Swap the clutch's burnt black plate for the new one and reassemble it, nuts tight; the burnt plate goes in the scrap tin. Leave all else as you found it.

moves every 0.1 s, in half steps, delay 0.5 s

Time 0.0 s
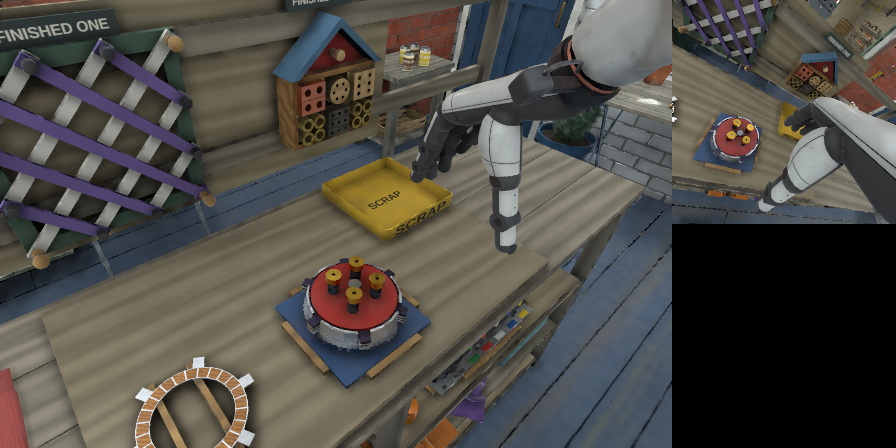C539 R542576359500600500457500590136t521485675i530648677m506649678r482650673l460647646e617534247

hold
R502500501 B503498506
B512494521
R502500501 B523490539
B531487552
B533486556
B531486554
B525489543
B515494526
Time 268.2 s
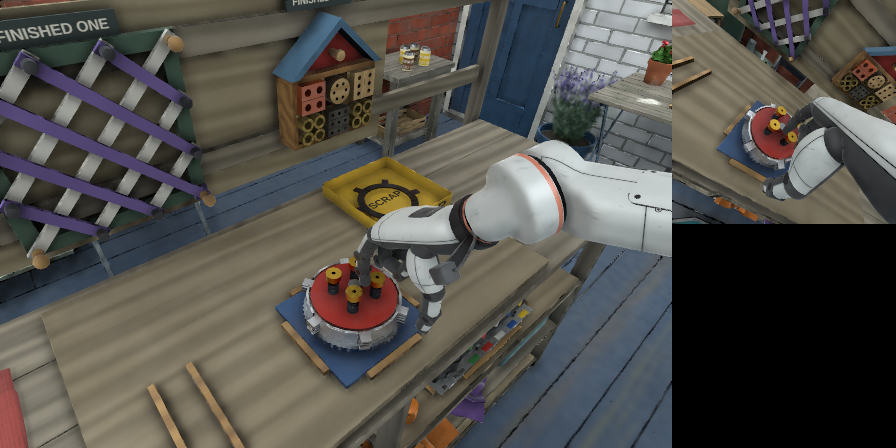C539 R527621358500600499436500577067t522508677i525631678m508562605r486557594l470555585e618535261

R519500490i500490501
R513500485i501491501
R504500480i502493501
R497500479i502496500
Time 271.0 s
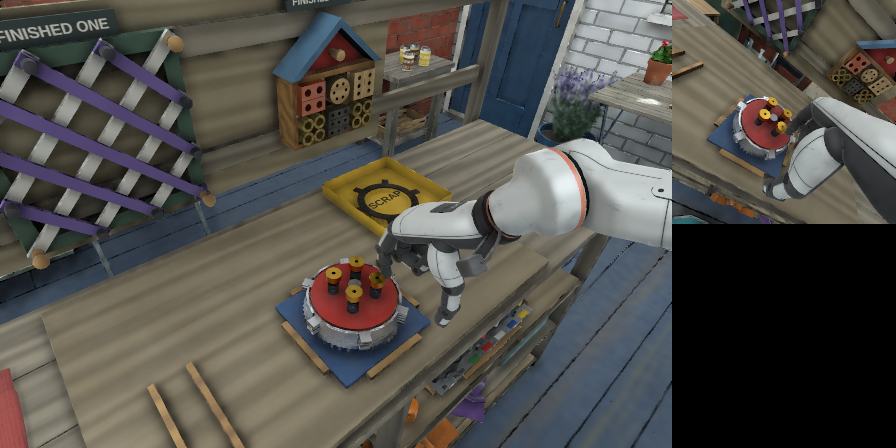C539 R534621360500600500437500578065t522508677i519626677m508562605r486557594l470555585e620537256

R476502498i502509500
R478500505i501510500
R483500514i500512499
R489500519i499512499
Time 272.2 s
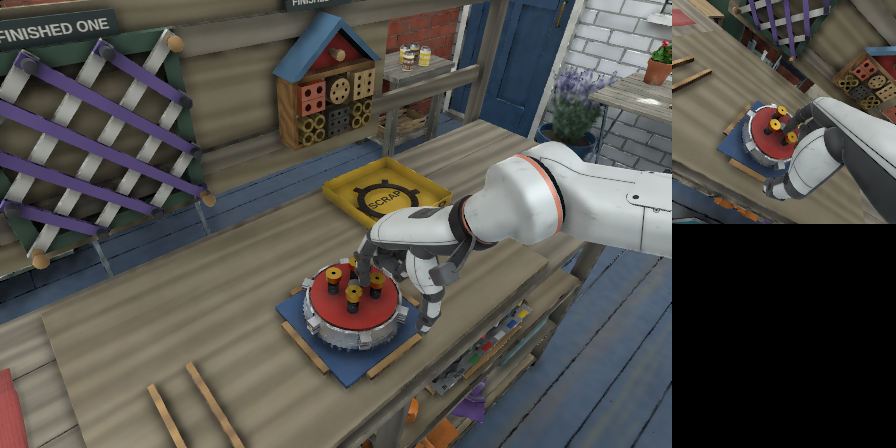C539 R527621358500600499436500577067t522508677i524631678m508562605r486557594l470555585e618535261

Ri500490501
Ri501491501
Ri502491501
Ri502491501
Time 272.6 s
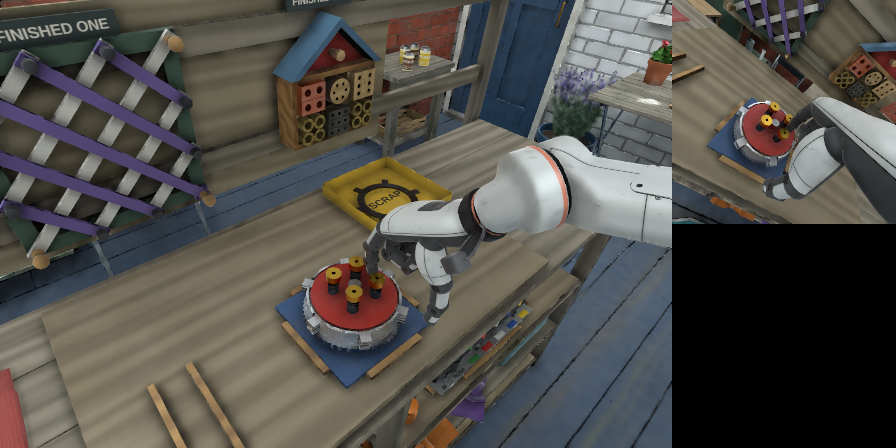C539 R531621361500600500436500577068t522508677i520633677m508562605r486557594l470555585e618536259

Ri503491501
hold
hold
R508500494i503492501
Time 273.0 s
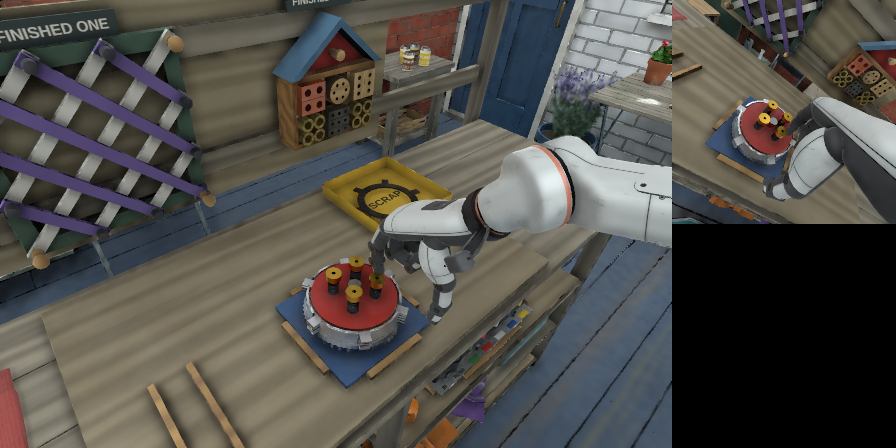C539 R531621362500600500437500577066t522508677i519627677m508562605r486557594l470555585e618536259

R516500490i503491501
R516500484
R510500482
R502500478
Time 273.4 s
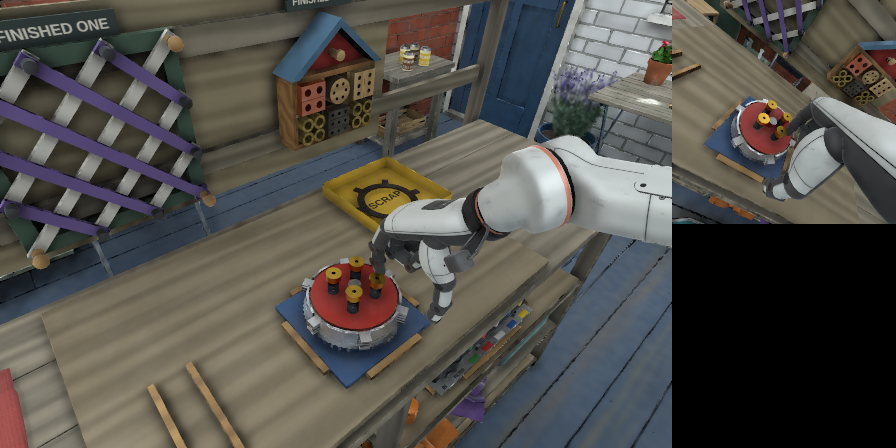C539 R531621362500600500437500578065t522508677i520626678m508562605r486557594l470555585e618536259

R495500478i502498500
R488502477i502502500
R483500480i502505500
R477500486i501507500
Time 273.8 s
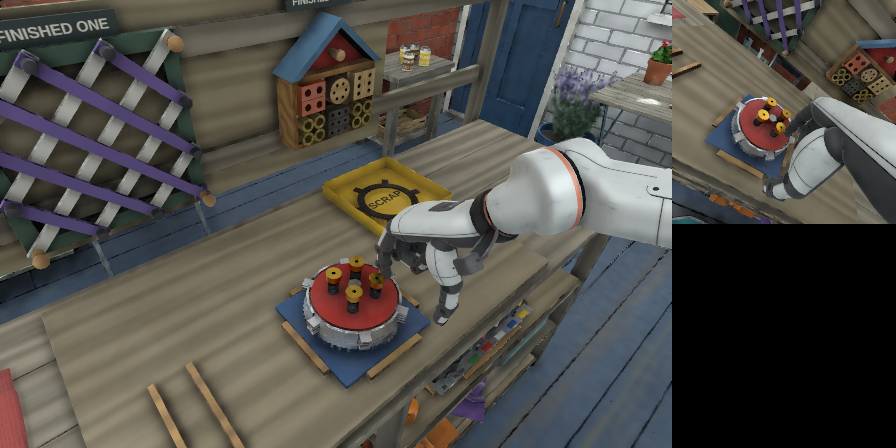C539 R534621361500600500437500578063t522508677i521622678m508562605r486557594l470555585e619536257

R477500494i500509500
R477500499i500510500
R479500506i500512499
R481500513i499514499
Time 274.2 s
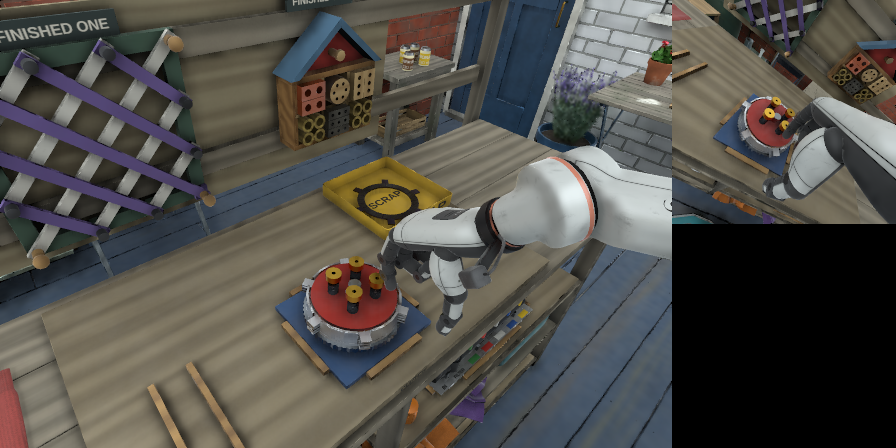C539 R534621356500600500437500578060t522508677i522615678m508562605r486557594l470555585e622538255

R489500519i498514499
R498498524i497511499
R505498528i497510498
R514498527
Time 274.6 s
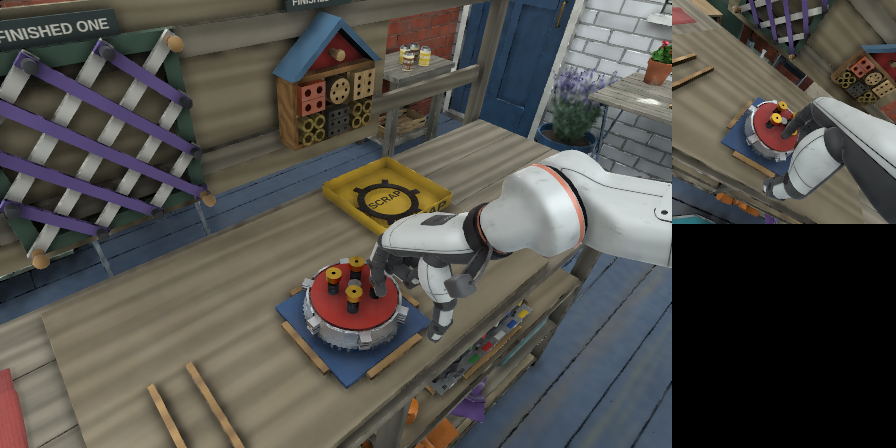C539 R529621354500600500437500577060t522508677i523616679m508562605r486557594l470555585e622537258

R521498525
R525498520i495500500
R524500512i496495501
R523500504i498493501
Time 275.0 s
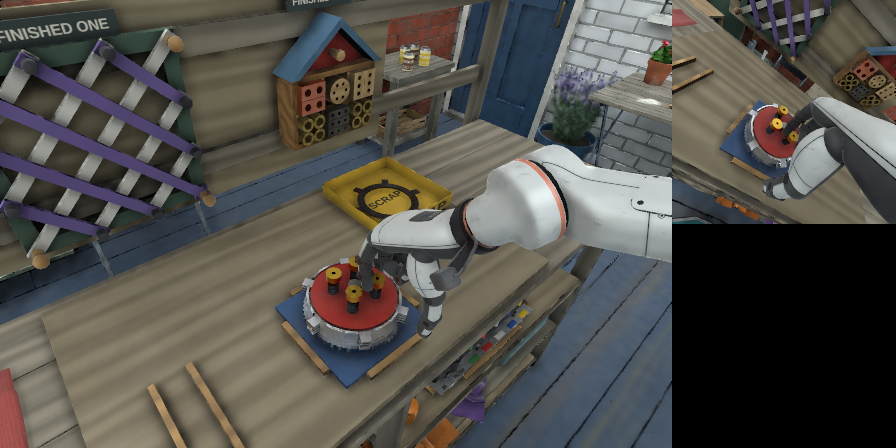C539 R526622356500600499436501577064t522508677i524625679m508562605r486557594l470555585e620536260

R521500497i500493501
R516500490i501492501
R511500486i501493501
R506498489i502494501
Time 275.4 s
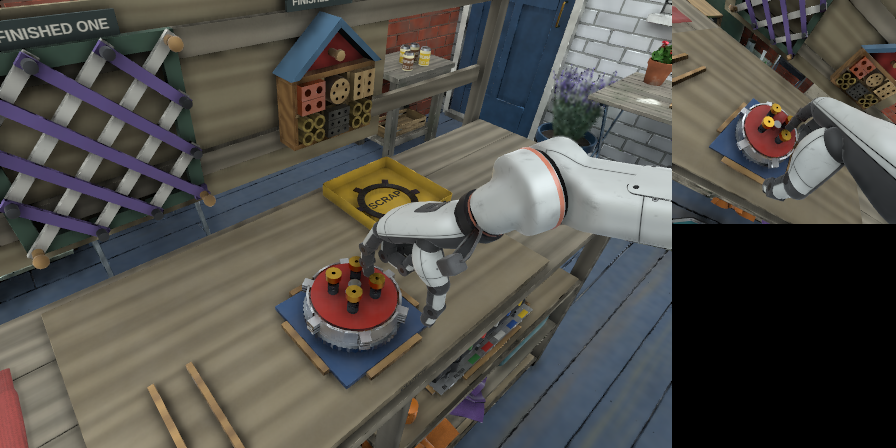C539 R529622361500600500436500577069t522508677i521635676m508562605r486557594l470555585e618535260

Ri503493501
hold
Ri503498500
hold
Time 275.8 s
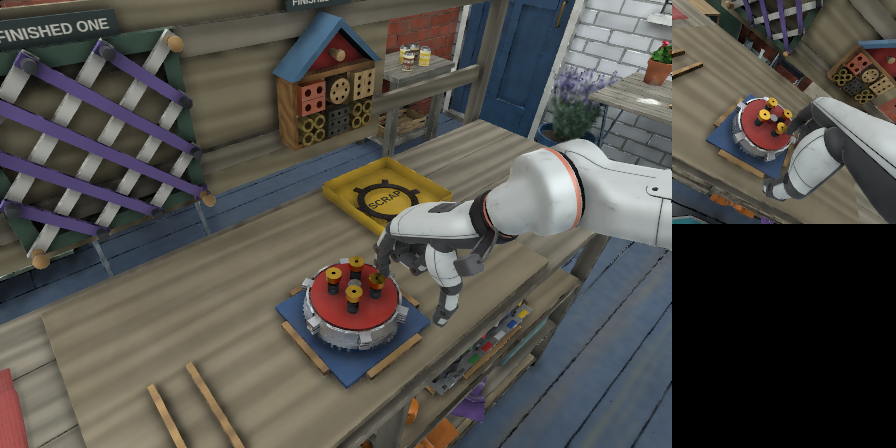C539 R534622360500600500437500577066t522508677i519628677m508562605r486557594l470555585e619536257

R506500499i503500500
R511498499i503501500
R507488498i502502500
R496476499i499503500
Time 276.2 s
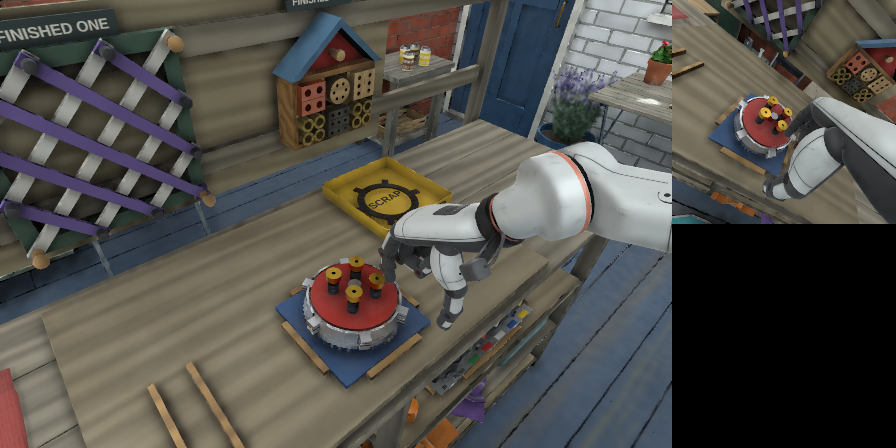C539 R535621359500600500437500578063t522508677i520622678m508562605r486557594l470555585e620537256

R477472496
R461476494
R448488491
R445498491
R457510493
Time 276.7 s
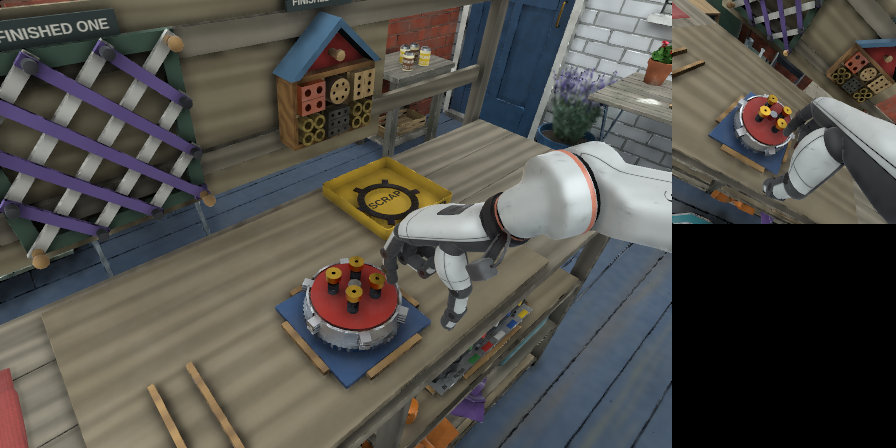C539 R536620359500600500437500577063t522508677i523623678m508562605r486557594l470555585e620537254

R473520495
R487522497
R496518499
R500508500
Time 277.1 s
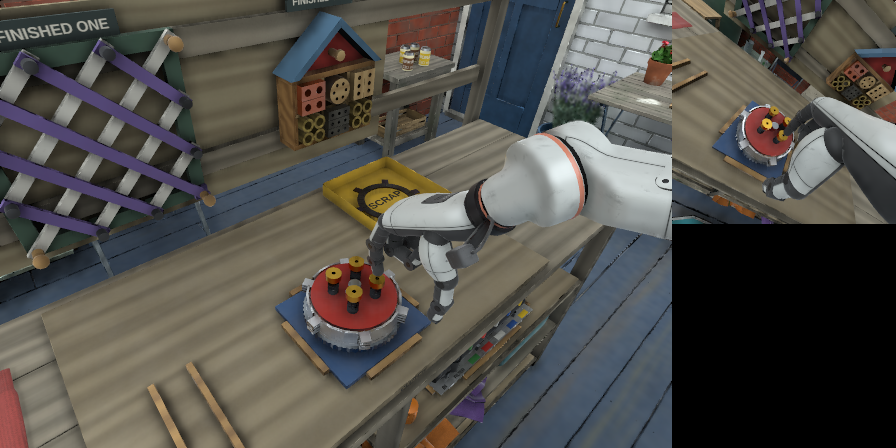C539 R527616357500600500437500577064t522508677i522624678m508562605r486557594l470555585e620536261

hold
R503500500
hold
hold
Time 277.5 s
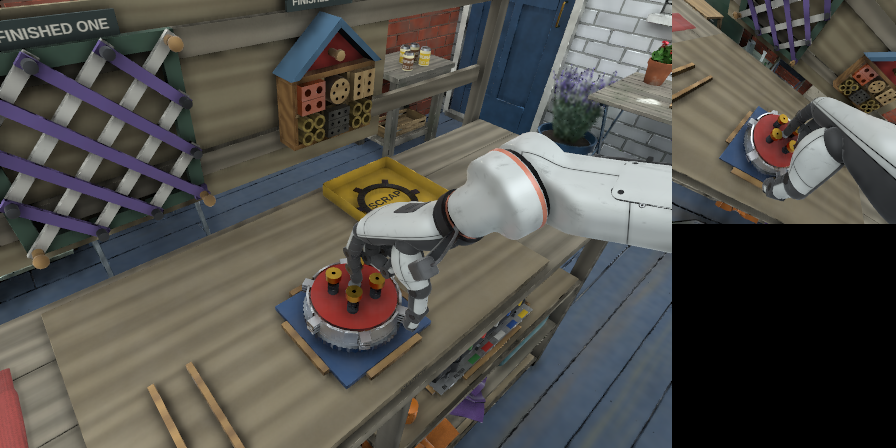C539 R521620356500600500436501577064t522508677i522624678m508562605r486557594l470555585e618535264

hold
R504498493
R507498485
R511500483
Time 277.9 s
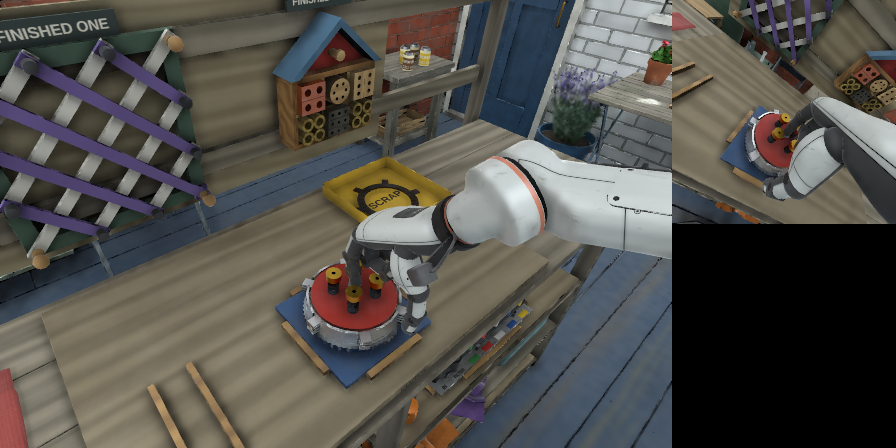C539 R521621356500600500436500577064t522508677i522624678m508562605r486557594l470555585e618535264

R514500486
R514500483
R511500481i500495500
R504500480i501494500
R496500476i502493501
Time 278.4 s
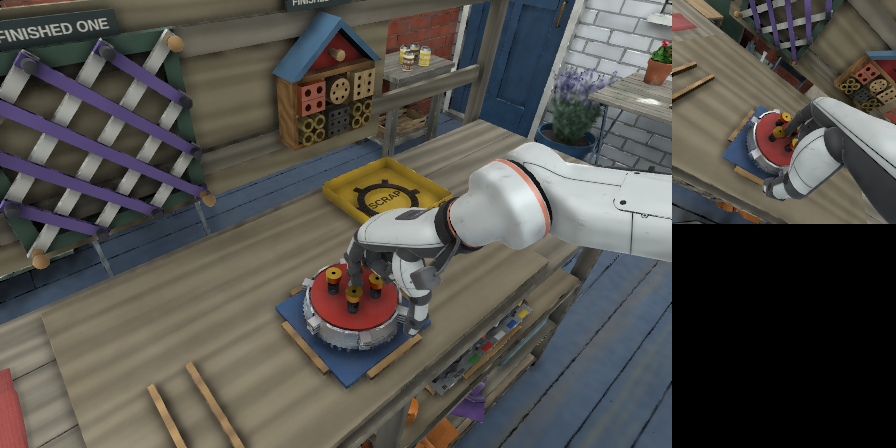C539 R522621354500600500437500577065t522508677i521627678m508562605r486557594l470555585e620536262

R488500477
R482500478i504497501
R474502481
R469502487i505505500
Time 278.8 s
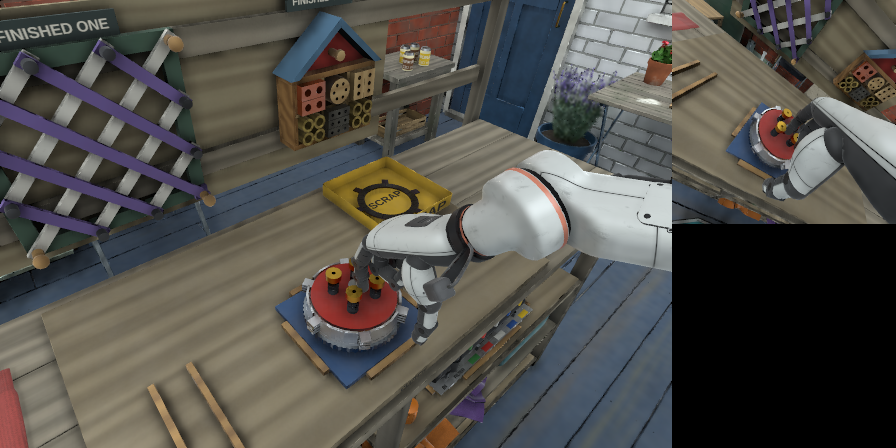C539 R524621351500600500437500578066t522508677i519628677m508562605r486557594l470555585e624537259

R473502498i503508500
R479502506i502510500
R484500513i500512500
R490500518i499511499
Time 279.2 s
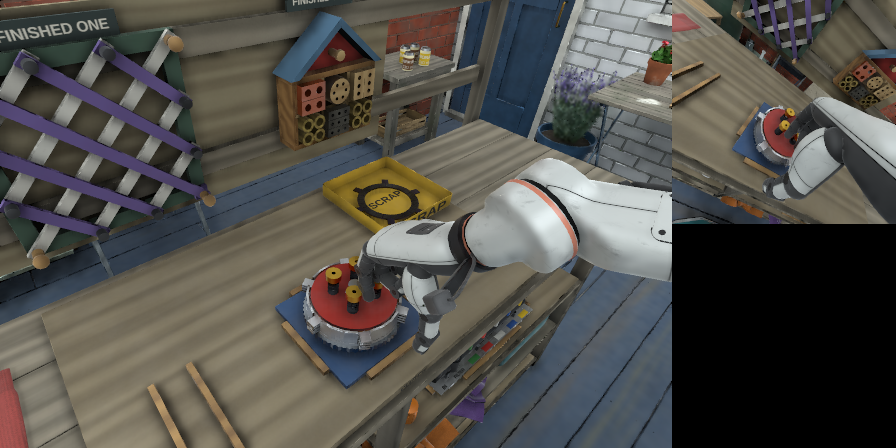C539 R523620347500600500438499578060t522508677i520616678m508562605r486557594l470555585e626537260

R496500523i498510499
R505498525i498508499
R514498524
R519500521i497500500
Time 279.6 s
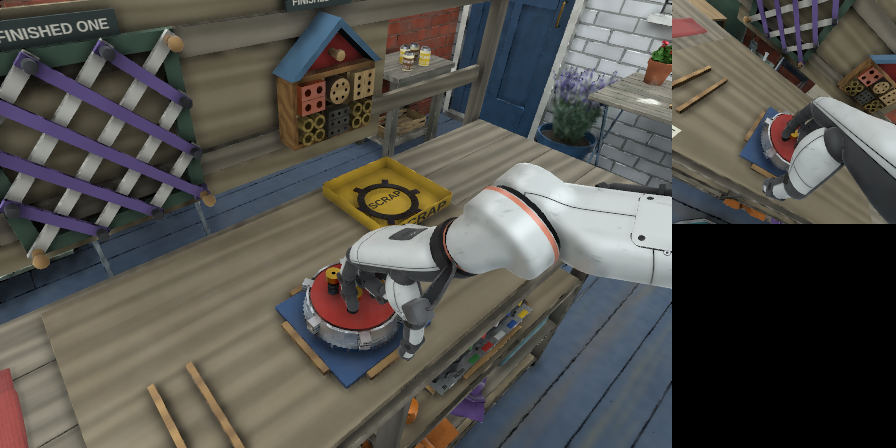C539 R517621346500600500437500577062t522508677i525620679m508562605r486557594l470555585e623536263

R523500516i496497500
R525500510i496494500
R526500503i497492500
R524500496i498490500
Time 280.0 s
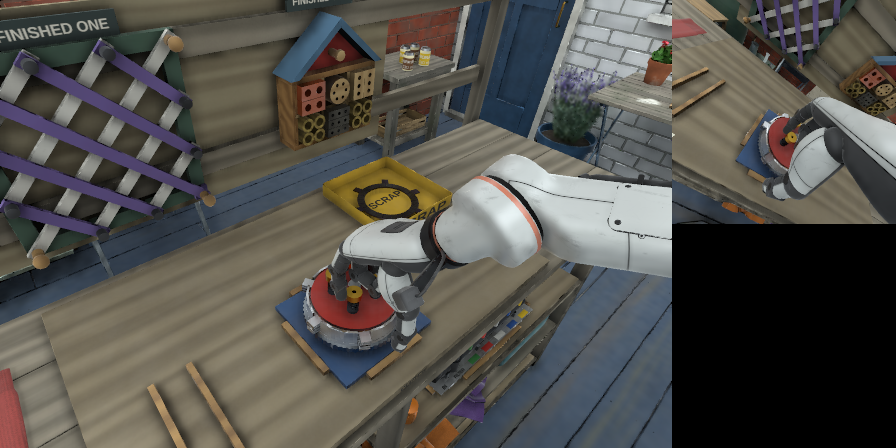C539 R517621350500600500436500577067t522508677i525631678m508562605r486557594l470555585e620535264

R519500490i500490501
R513500485i501491501
R504500480i502492501
R498500477i502494501
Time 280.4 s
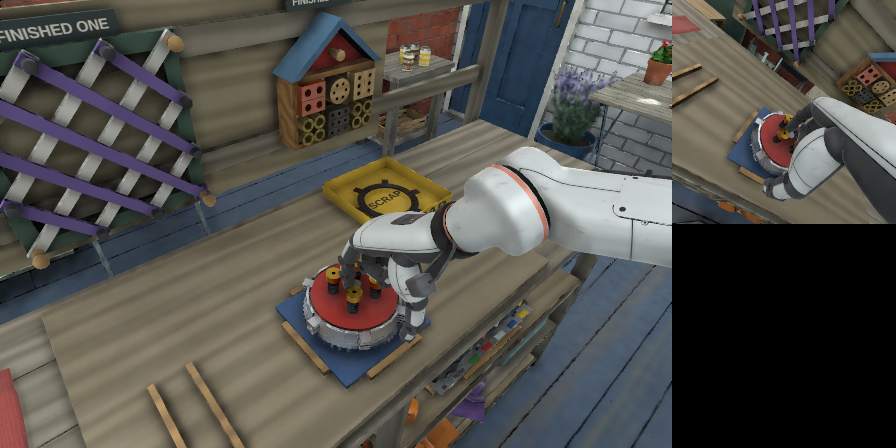C539 R521621353500600500436500577068t522508677i520633677m508562605r486557594l470555585e620536262

R489500478i503496501
R481500479i504498501
R476502482i504502500
R475502490i504507500
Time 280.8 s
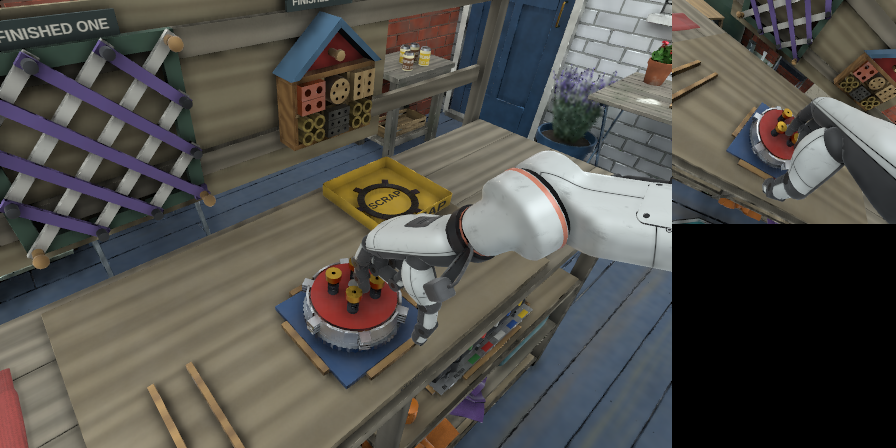C539 R524621352499600500437500577065t522508677i519626677m508562605r486557594l470555585e623537260

R476502498i502509500
R478500505i501510500
R483500514i500512500
R489500519i499512499
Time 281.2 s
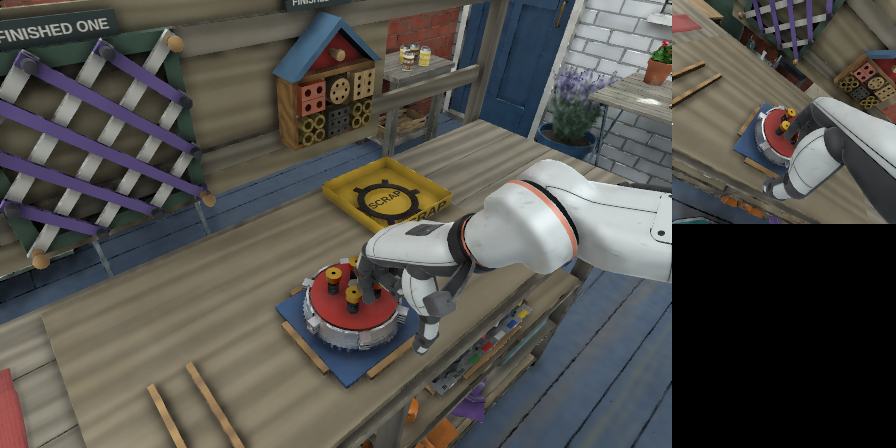C539 R522621347500600500437500578060t522508677i521616678m508562605r486557594l470555585e625537260

R499500523i498511499
R505498525
R514498524
R521500522i497500499
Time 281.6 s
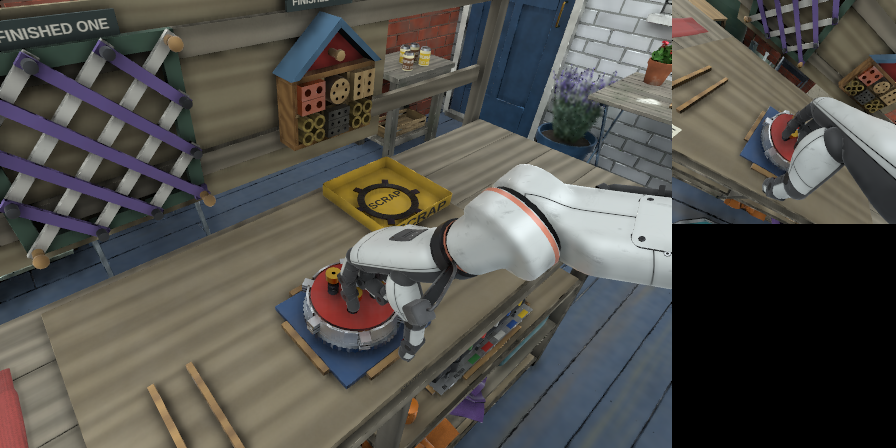C539 R517621346500600500436500577061t522508677i524619679m508562605r486557594l470555585e622536263

R524500518i496497500
R525500510i496494500
R524500502i497492501
R522500495i499490501
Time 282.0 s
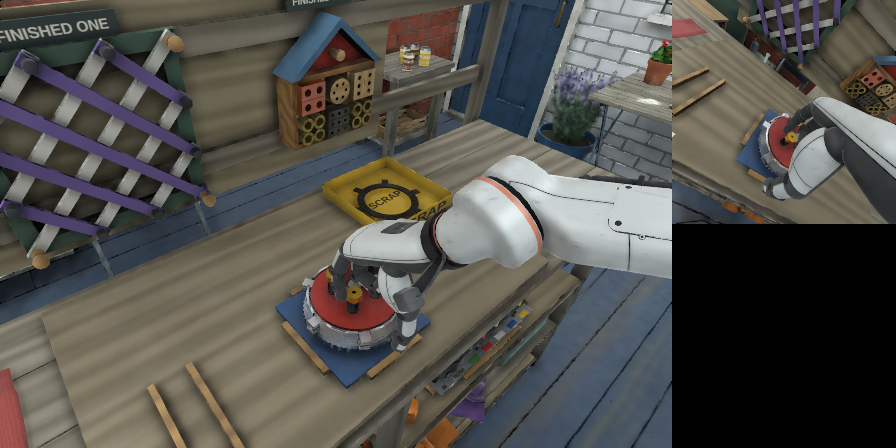C539 R517621350500600500436500577067t522508677i524631678m508562605r486557594l470555585e620535264

R516498490i501491501
R511500486
R504500480i503493500
R498500477i503494500
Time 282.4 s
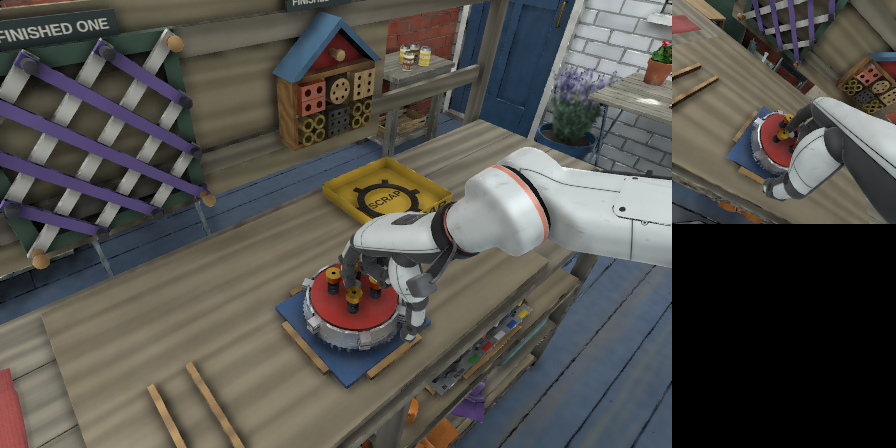C539 R521621353500600500436500577069t522508677i520633677m508562605r486557594l470555585e620535263

R489500478
R481500479i504498501
R476500482i504502501
R472502490i504507501
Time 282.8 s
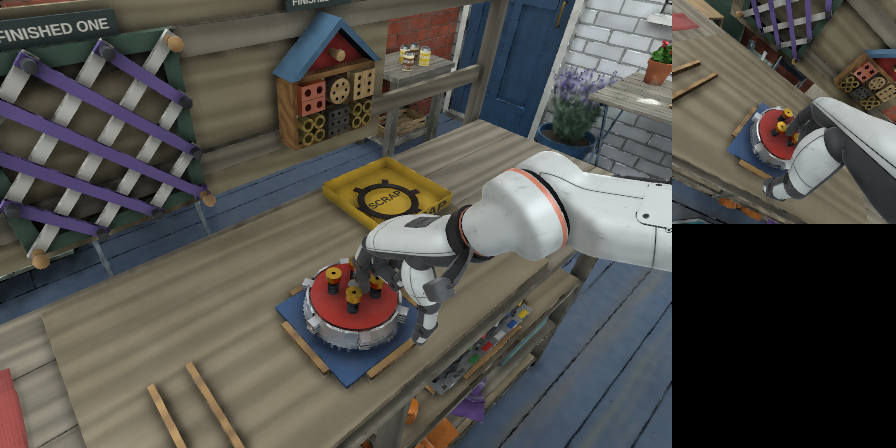C539 R524621351500600500437500577065t522508677i519625678m508562605r486557594l470555585e624537259

R476502498i502508500
R478502505i501511500
R483500514i500512500
R489500519i499512499
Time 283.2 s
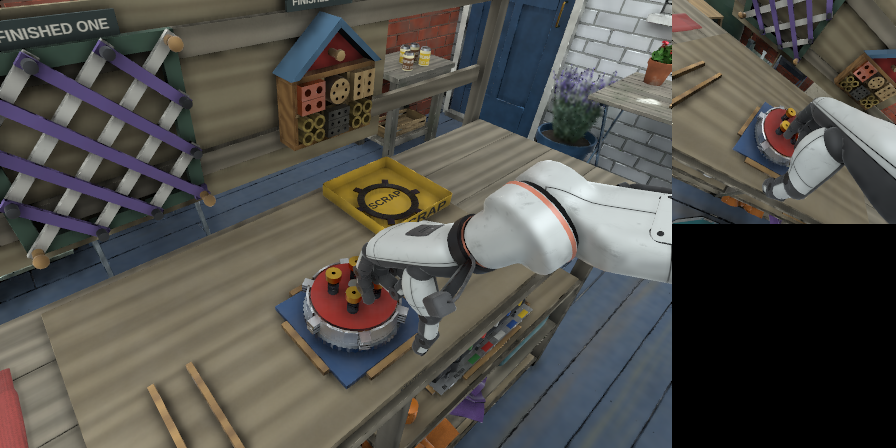C539 R522621347500600500437500578060t522508677i521616678m508562605r486557594l470555585e625537260

R496498523i498510499
R505498525i498509499
R514498524i497506499
R519500521i497501500
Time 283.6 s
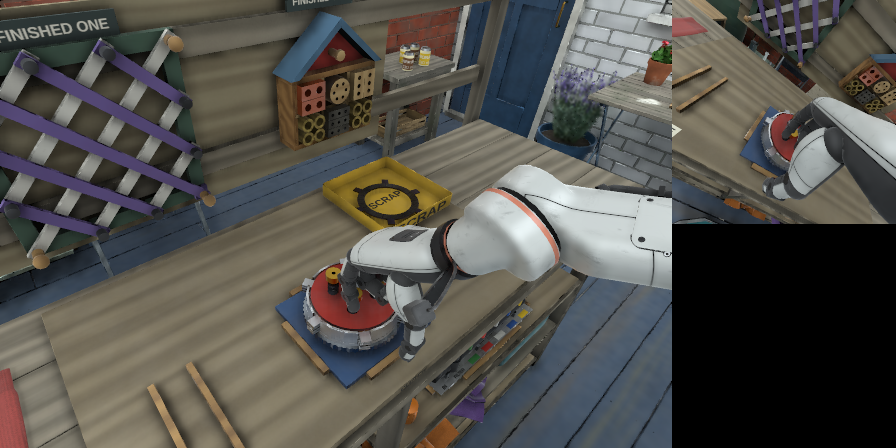C539 R517621346500600500436500577061t522508677i524619679m508562605r486557594l470555585e622536263

R523500516i496497500
R524500512i496493500
R516500506i497491500
R507500501i499490501
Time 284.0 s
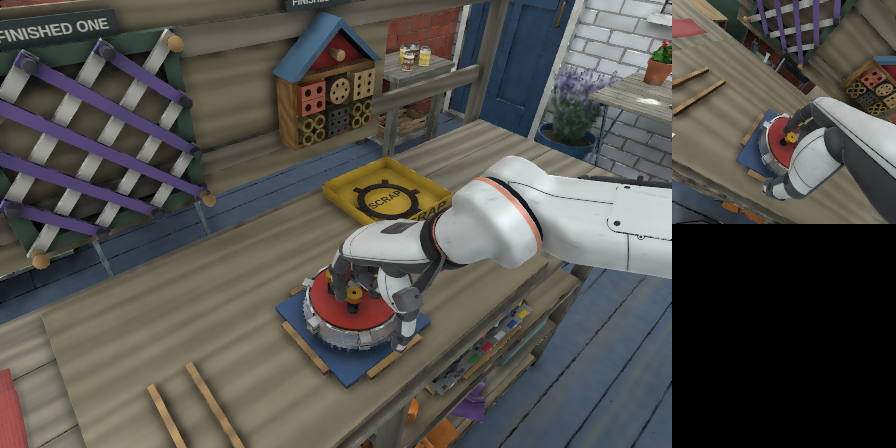C539 R516621350500600500436500577067t522508677i525630678m508562605r486557594l470555585e620535264

Ri501491501
Ri502492501
R501500498i502492501
R508500496i503492501
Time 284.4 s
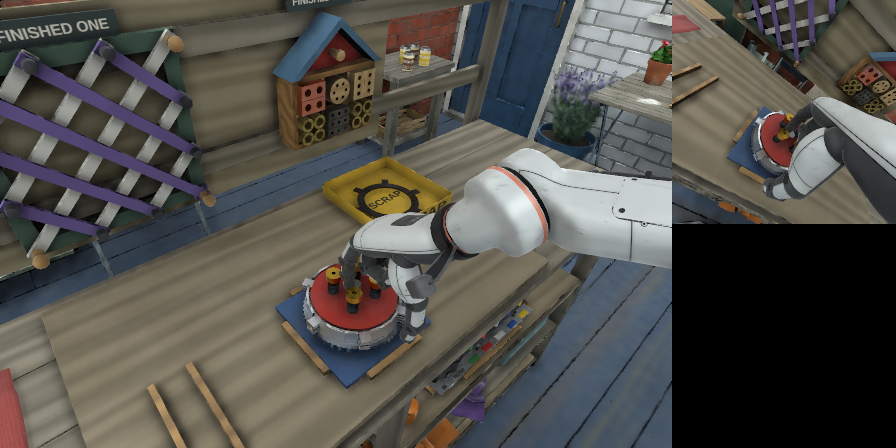C539 R521621354500600500436500577068t522508677i520632677m508562605r486557594l470555585e620535262

R516500493i503491501
R516500487
R511500483i502492501
R504500480
